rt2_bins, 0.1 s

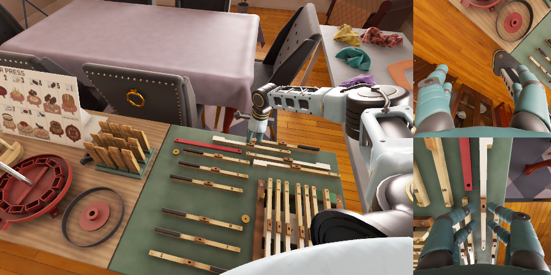R 501 -409 73, -1 1 -100, 80 -60 -1, 17, tips 18 -16 131, 19 17 131, -19 17 131, -19 -16 131. L 339 408 371, 0 0 -100, 0 -100 0, 112, tips 19 66 131, 19 -66 131, -19 -66 131, -19 66 131. Base. Camera 122 -30 729, 56 -25 -79, -41 -91 0

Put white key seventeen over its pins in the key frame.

0 128 128 126 128 128 128 217 128 128 128 128 128 128 128 128 128 128 128 128 128 128 128 128 128 128 0 128 128 128 128 128 128 128 128 128 128 128 128 128 128 128
